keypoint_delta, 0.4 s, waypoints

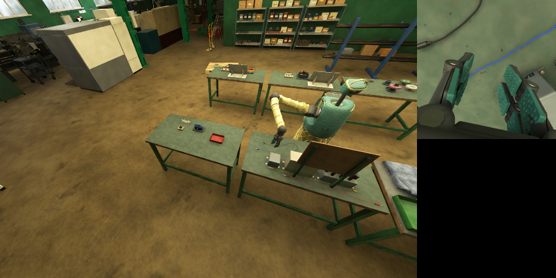R 704 1314 1101, -6 100 -2, 28 0 -96, 48. Base. Camera 2300, -5 73 68, 100 6 0

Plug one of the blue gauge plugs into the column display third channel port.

R410513518527500509470501506 B500500500
